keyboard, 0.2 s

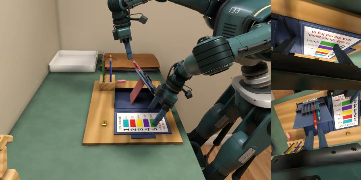R -13 322 1033, 24 97 2, 6 0 -100, 15. L 86 515 897, -48 88 -3, 6 0 -100, 109. Base. Camera 545, 1 42 91, 100 -3 0

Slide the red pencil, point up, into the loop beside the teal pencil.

R> a1 w5
